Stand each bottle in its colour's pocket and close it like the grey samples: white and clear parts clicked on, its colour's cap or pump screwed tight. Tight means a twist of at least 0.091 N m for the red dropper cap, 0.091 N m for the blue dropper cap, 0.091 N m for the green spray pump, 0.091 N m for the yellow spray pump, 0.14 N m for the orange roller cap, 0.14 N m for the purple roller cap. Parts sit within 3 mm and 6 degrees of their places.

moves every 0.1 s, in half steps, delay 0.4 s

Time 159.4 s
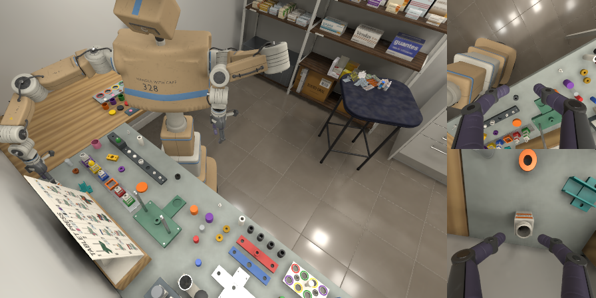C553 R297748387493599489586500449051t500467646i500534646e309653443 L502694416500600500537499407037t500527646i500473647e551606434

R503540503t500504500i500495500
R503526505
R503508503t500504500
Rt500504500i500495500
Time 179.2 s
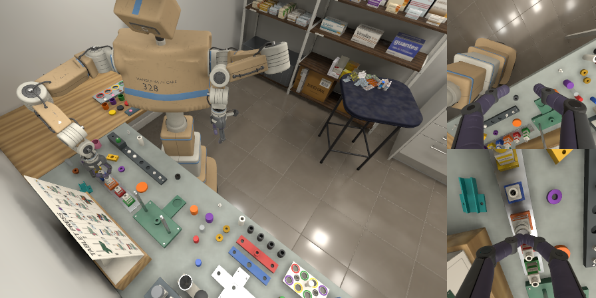C553 R365743392500600500586500551000t500498645i500508646e329646421 L502694416500600500537499407037t500527646i500473647e550606433

R502498502t500507496i500485493
Rt500500499i500496498
R500502502t500499499i500497499
R496506501t500500499i500498499
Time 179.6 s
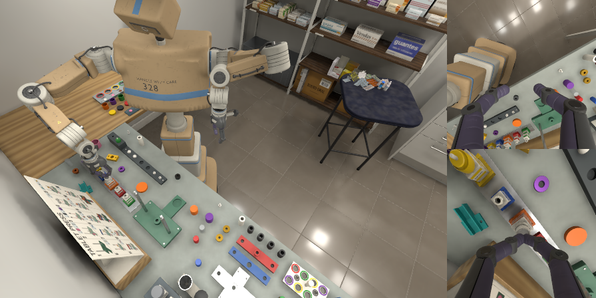C553 R365743392500600500599500517000t500498645i500508646e328648422 L502694416500600500537499407037t500527646i500473647e550606434

R496508501
R500508502e507502495
R502512502t500504498i500493497e507502495
R501514504t500513493i500479488
R501518504t500521487i500468478
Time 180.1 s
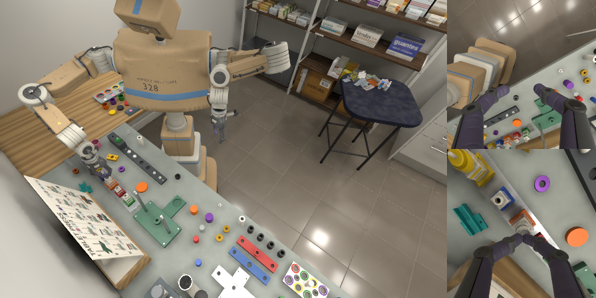C553 R364744392500600500599500517000t500495645i500508646e328649422 L502694416500600500537499407037t500527646i500473647e550606433

R497518503t500522486i500467478
R497518503t500522487
R495522505t500496503i500501503
R495526505
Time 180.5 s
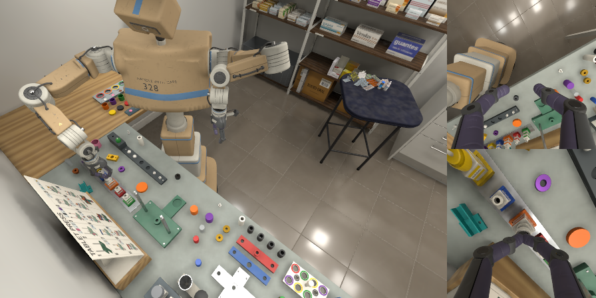C553 R365746392500600500599500517000t500497643i500506644e329649422 L503694416500600500537499407037t500527646i500473647e550606433

R495528505t500497503i500500502
R498498502i500498502
hold
Rt500498503i500496501
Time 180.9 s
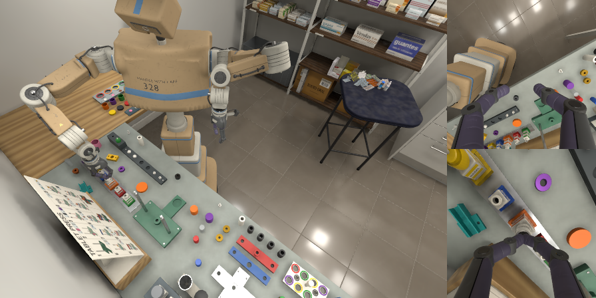C553 R365747392501600500599500517000t500498642i500508645e329650422 L503694417500600499537499407037t500527646i500473647e550606433

Rt500506498i500485493
Rt500515492i500472483
R499504504t500522486i500462473
R499502504i500463474
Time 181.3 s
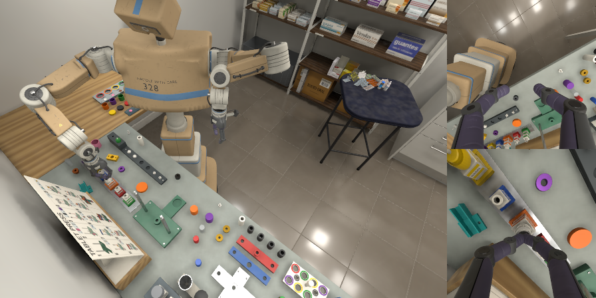C553 R364746391500600500599500517000t500497644i500507647e329650422 L502694416500600500537500407037t500527646i500473647e550606433

R499496504t500513492i500474483
R500486502t500498499i500493495
R503474503t500488502i500507500
R515466505
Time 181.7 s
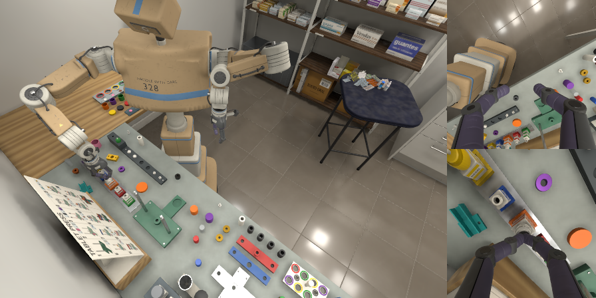C553 R364746392500600500599500517000t500498644i500507647e329650422 L503694416500600499537499407037t500527646i500473647e550606434

R545472510t500486503i500512501
R577484515
R604498521
R620506524
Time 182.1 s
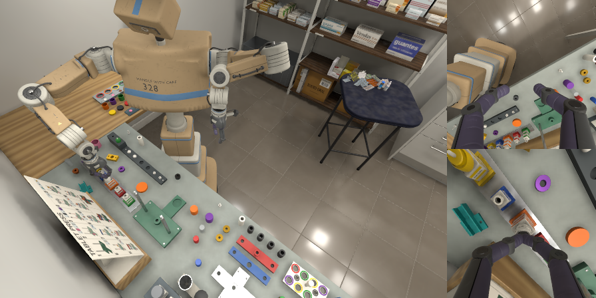C553 R365744392500600500599500517000t500494643i500507645e329649422 L502694416500600500537500407037t500527646i500473647e550606434

R627506526e605504457
R629504526e617492462
R626506523
R626516523
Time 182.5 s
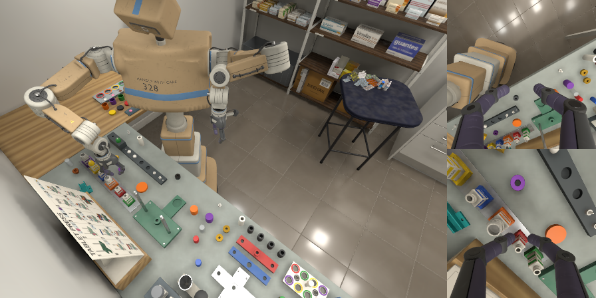C553 R381741395500600500599500517019t500482646i500518646e336648417 L502694416500600500537499407037t500527646i500473647e550606434

R616534523
R596550519
R566556514
R535546508
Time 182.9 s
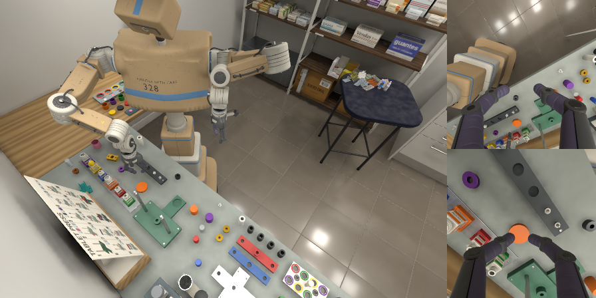C553 R408744399500600500599500517020t500481646i500518646e359649409 L503694416500600500537499407037t500527646i500473647e550606434

R511526505
hold
hold
hold
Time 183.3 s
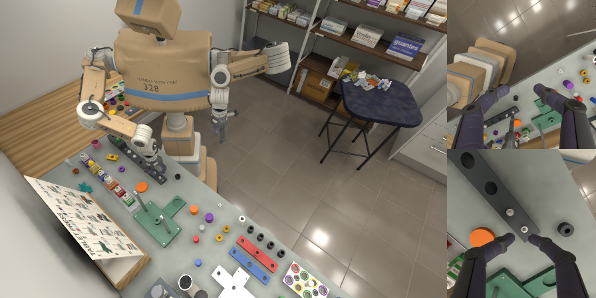C553 R426755402500600501599500517020t500481646i500518646e381659411 L503694416500600500537499407037t500527646i500473647e550606434

hold
hold
R496498501
hold
R495498503
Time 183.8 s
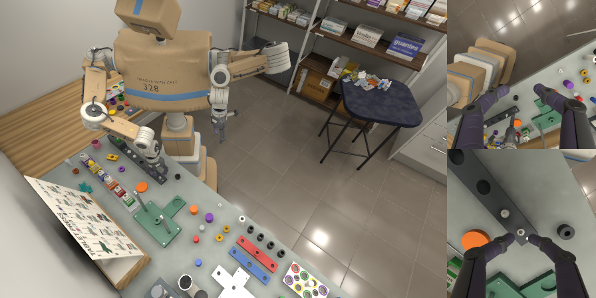C553 R427756402500600500599500517020t500481646i500518646e381660411 L503694416500600500537500407037t500527646i500473647e550606434

hold
hold
R498500502
R498516500
R500530500t500505500i500495500
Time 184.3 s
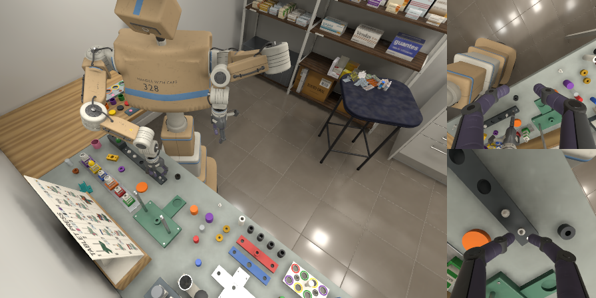C553 R426756402500600500599500517020t500481646i500518646e381660411 L503694416500600500537500407037t500527646i500473647e550606434

R500524500
Rt500505500
Rt500505500i500495500
Rt500505500i500495500
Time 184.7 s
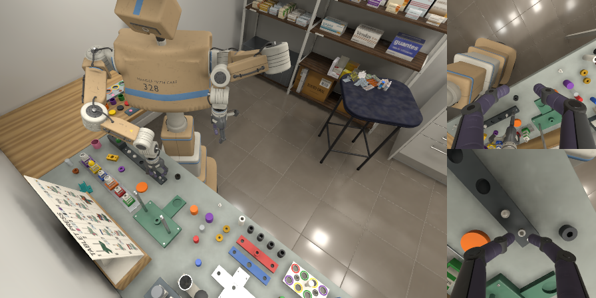C553 R426759402500600500599500517019t500482646i500518646e382662412 L503694416500600500537500407037t500527646i500473647e550606434

Rt500505500
Rt500505500i500495500
Rt500503498i500496498
R497494503t500504497i500494497
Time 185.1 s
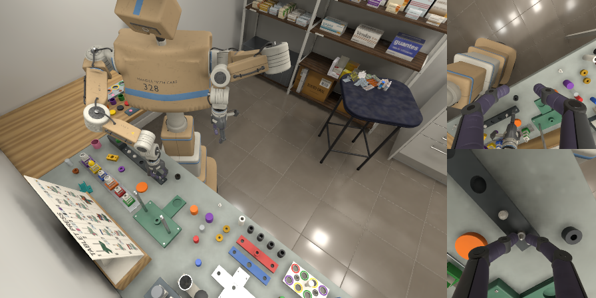C553 R426761401500600500599500517006t500489646i500512647e382663412 L503694416500600500537500407037t500527646i500473647e550606434

R493474503
R486448497t500505499i500494498e484462488
R462422488t500503500i500495499
R435410478
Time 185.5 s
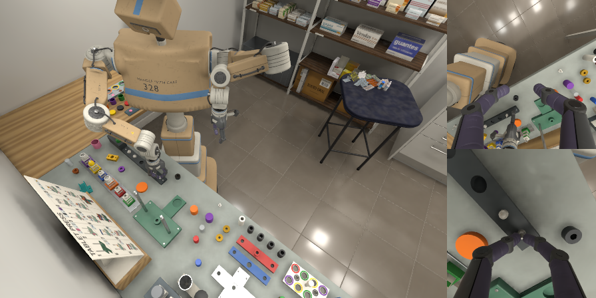C553 R426760401500600500599500517002t500491646i500509646e382663412 L503694416500600500537500407037t500527646i500473647e550606434

R409416466
R415440467t500503499i500496498
R450470483i500495498
R486490497
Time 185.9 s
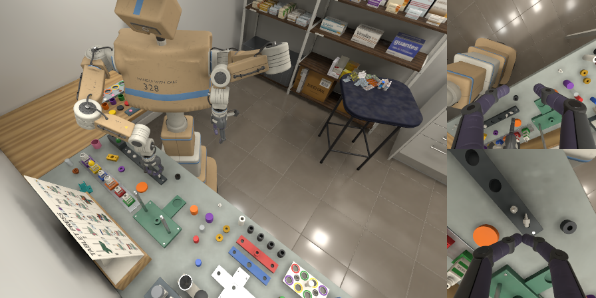C553 R422749400500600500599500517000t500493645i500507646e377656410 L503694416500600500537500407037t500527646i500473647e550606434

hold
Rt500502499i500497499
R510502512482498496500t500500499i500499499
R523510526459496491500t500494500i500505500
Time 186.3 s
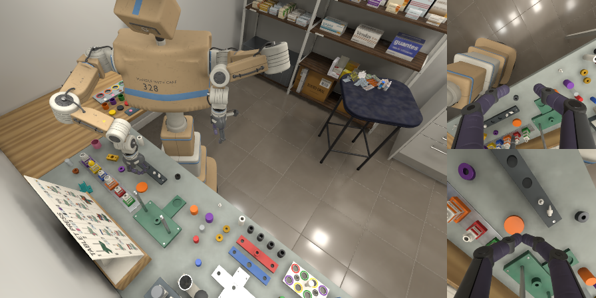C553 R408739394501600500599499517000t500494645i500507646e362647409 L502694416500600500537500407037t500527646i500473647e550606434

R539524539441494487500t500488501i500511501
R547540545432494485500t500488501i500512501
R550554544432496483500
R545562538438496484500
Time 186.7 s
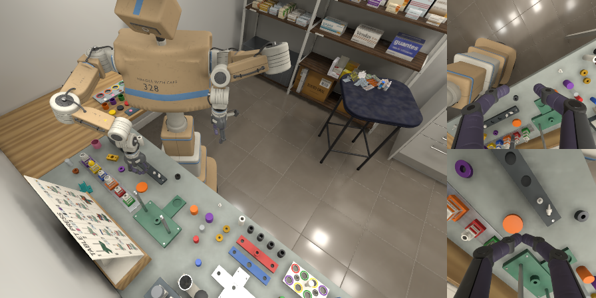C553 R410740395502600492598500518000t500493645i500507646e362647409 L503694416500600500537500407037t500527646i500473647e550606434

R540560533447494489500
R529546525461496491500
R515528516477498495500
R502512509
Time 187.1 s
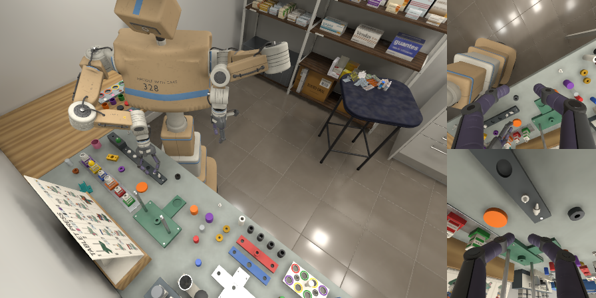C553 R420749402512586450598499521021t500481646i500518647e371659410 L503694416500600500537500407037t500527646i500473647e550606434

hold
hold
hold
R499500504498496500500
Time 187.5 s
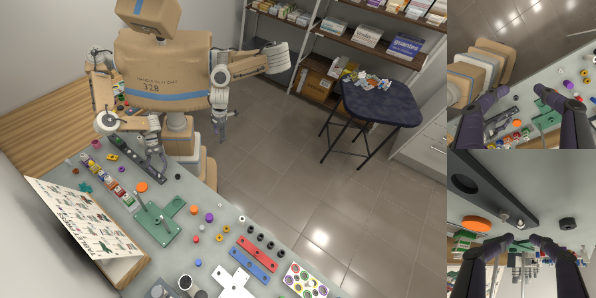C553 R425757406517571432597500524023t500480646i500520647e384678419 L503694416500600500537499407037t500527646i500473647e550606433

R497504503498490500500
R495508503500486500500
R494508501502486500500e529438480
R494508501502490500500e523456489
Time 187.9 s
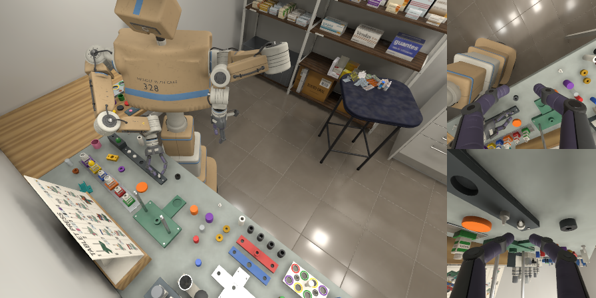C553 R425757405517571432597500524023t500480646i500520647e384679419 L503694416500600500537500407037t500527646i500473647e550606433

R496508501e513478495
R497508503500498500500e508492500
R499508504e502500500
R499510504e498502500
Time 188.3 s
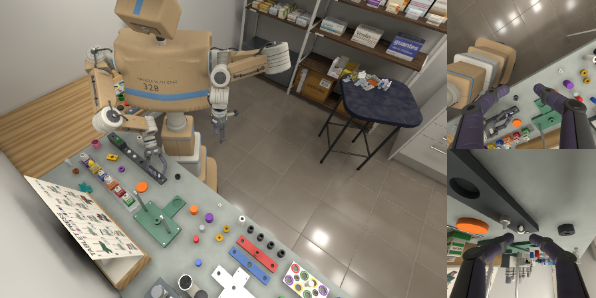C553 R425759405523570433595500533023t500480646i500520647e388670416 L503694416500600500537500407037t500527646i500473647e550606434

R498508502e494502499
R498496502e504494501
R499496504t500499500
hold
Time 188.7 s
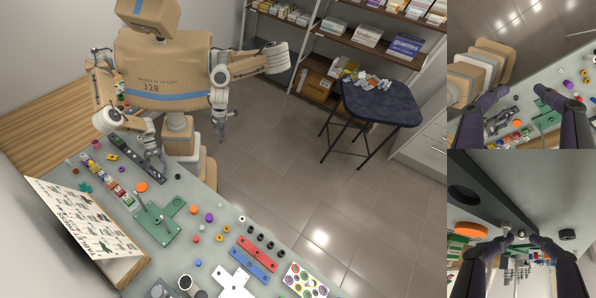C553 R425762405524570433594500534023t500480646i500520647e389669416 L503694416500600500537500407037t500527646i500473647e550606433

hold
hold
hold
R498500502e500496498
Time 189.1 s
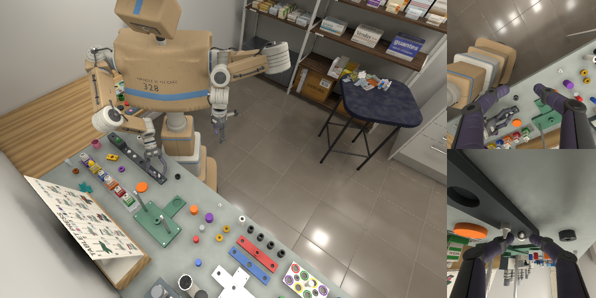C553 R425762405524571433594500534023t500480646i500520647e389669415 L503694416500600500537500407037t500527646i500473647e550606433

R498504502e496500499
hold
Rt500504500i500495500
L498498502
hold
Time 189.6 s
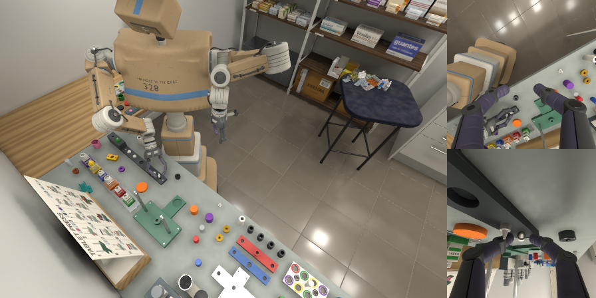C553 R425762405524571433594500534023t500480646i500520647e389669416 L503694416500600500537499407037t500527646i500473647e550606433

Rt500504500i500495500
Rt500504500i500495500
Rt500504500i500495500
Rt500505500i500495500
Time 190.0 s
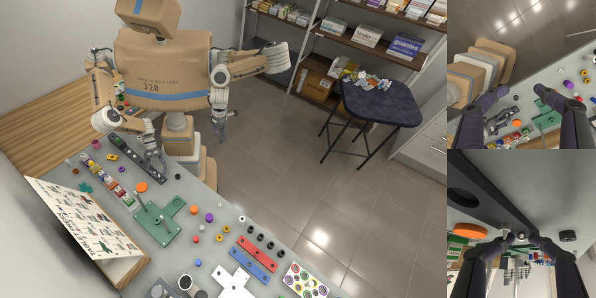C553 R425762405524570433594500534019t500482646i500518647e388669415 L503694416500600500537500407037t500527646i500473647e550606433

Rt500505500i500495500
Rt500505500i500494500
Rt500503499i500495498
Rt500506497i500491496
